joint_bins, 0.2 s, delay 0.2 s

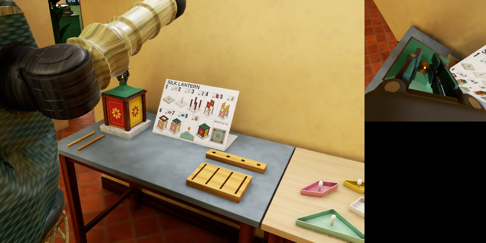R joints 108 16 57 82 74 54 81, 968 2 302, 57 -5 -82, -8 -100 0, 25. Torso joints 775. Base. Camera -474 -565 718, 90 16 -41, 17 -98 0

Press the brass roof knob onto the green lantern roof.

128 128 128 128 128 128 128 113 128 128 128 128
